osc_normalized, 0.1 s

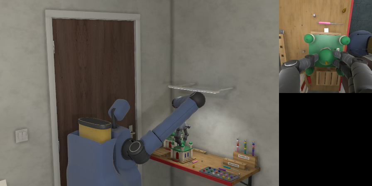R 751 -87 158, -2 -1 -100, -100 6 2, 41, tips 0 -32 176, 15 31 178, -15 32 178. Base. Camera -1581 -1869 1049, 71 69 -16, 70 -72 -1

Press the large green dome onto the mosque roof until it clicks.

[-0.001, 0.001, -0.015, 0.000, 0.000, 0.000, 0.66, 0.000, 0.000, 0.000, 0.000, 0.000, 0.000, 0.000, 0.000, 0.000, 0.000, 0.000, 0.000]
